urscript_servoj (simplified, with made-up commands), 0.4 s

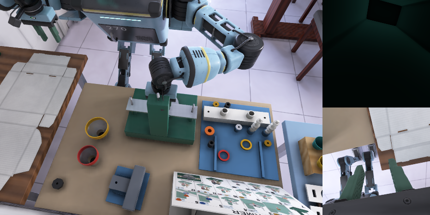R joints 143 58 -71 133 125 -108 83, 322 -237 323, -1 0 -100, 0 -100 0, 43. L joints 124 49 -88 117 92 -93 68, 460 210 153, 0 0 -100, 0 -100 0, 48. Torso joints 328. Base. Camera 887 277 871, -50 -8 -86, -14 99 -1
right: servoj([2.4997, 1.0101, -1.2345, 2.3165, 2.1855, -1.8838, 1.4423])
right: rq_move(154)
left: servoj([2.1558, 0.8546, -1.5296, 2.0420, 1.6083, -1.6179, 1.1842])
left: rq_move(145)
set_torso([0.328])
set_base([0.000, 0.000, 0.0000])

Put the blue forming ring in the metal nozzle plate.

left: servoj([2.1376, 0.8564, -1.5374, 2.0451, 1.5883, -1.6044, 1.1849])
left: rq_move(168)
